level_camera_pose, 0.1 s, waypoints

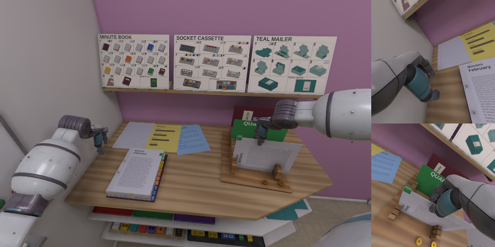R 360 522 623, 0 100 1, 21 -1 98, 0, tips 21 50 153, 34 67 154, 8 68 154. L -430 577 648, -1 100 6, 25 6 -97, 52, tips 21 -22 153, 30 -94 154, 6 -94 154. Base. Head -26 34. Camera 734, 0 56 83, 100 0 0
R590630406500600501521499598000t500500500i500500500m500500500 L393644412499600506525506403052t500500500i500500500m500500500 B500500500 E500500

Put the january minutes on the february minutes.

R587628406500600501521500598000t503526489i497486494m499488494 Lm500501500 E505502
